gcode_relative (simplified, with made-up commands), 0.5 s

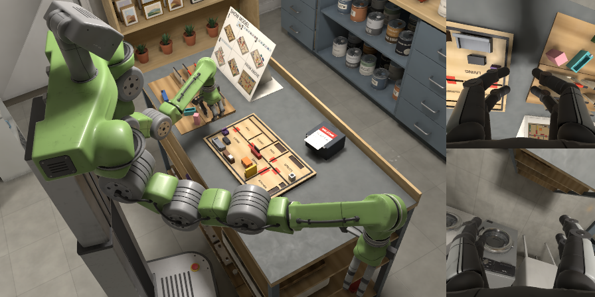R 623 -466 297, 0 0 -100, 76 64 0, 126, tips 18 -74 147, 18 74 147, -18 74 147, -18 -74 147. L 377 451 109, -1 6 -100, -46 89 6, 37, tips 18 26 146, 18 -27 147, -18 -27 146, -18 27 147. Base. Camera 244 -926 1353, 8 68 -73, 97 -21 -10

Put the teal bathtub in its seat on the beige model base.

T1 G91 G1 X0.0 Y0.3 Z0.1
T2 G91 G1 X-65.3 Y105.6 Z-6.8 A-2.8 B0.0 C-24.0 S36.8
